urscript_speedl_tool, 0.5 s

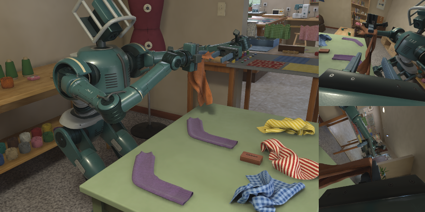R 192 258 1310, 71 1 70, 5 -100 -3, 4. L 260 296 1396, -74 22 -64, -66 -1 75, 59. Base. Camera 1362, -1 35 94, 100 2 0

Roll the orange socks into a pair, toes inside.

speedl(in_tool([0.001, 0.005, -0.006, 0.00, -0.03, -0.67]), a=5) # right
rq_move(255) # right
speedl(in_tool([0.015, -0.010, 0.019, 0.00, 0.09, 0.01]), a=5) # left
rq_move(118) # left
set_base([0.000, 0.000, 0.000])
